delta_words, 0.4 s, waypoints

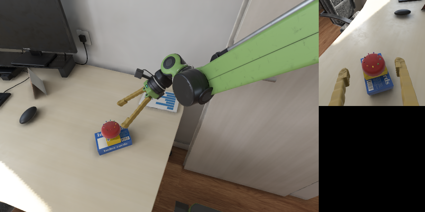R -114 460 397, -71 67 -21, -29 -1 96, 96. Camera 1373, 4 72 69, 100 -5 0

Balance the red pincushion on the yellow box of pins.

R right 16 up 18 away 5 tipaway 0
